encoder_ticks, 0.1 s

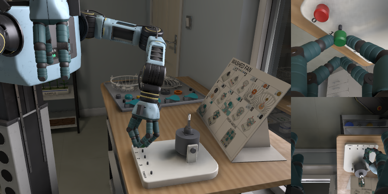R joints -14 111 44 121 -56 102 101, 342 -292 370, 0 0 -100, -57 82 0, 112, tips 19 -66 131, 19 66 131, -19 66 131, -19 -66 131. L joints 80 23 -100 96 -90 60 59, 419 -32 70, -8 -33 -94, 98 -20 -1, 13, tips 18 15 130, 19 -14 131, -19 -4 130, -19 7 130. Torso joints 734. Base. Camera 673 -687 483, -32 88 -34, 94 34 1
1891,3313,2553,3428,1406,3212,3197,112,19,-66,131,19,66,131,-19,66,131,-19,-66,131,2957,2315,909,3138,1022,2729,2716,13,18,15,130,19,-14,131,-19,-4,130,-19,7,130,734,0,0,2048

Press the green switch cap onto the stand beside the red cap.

1891,3312,2553,3427,1406,3212,3196,112,19,-66,131,19,66,131,-19,66,131,-19,-66,131,2955,2312,907,3136,1019,2725,2716,0,18,6,126,19,1,124,-19,9,122,-19,-7,123,734,0,0,2048
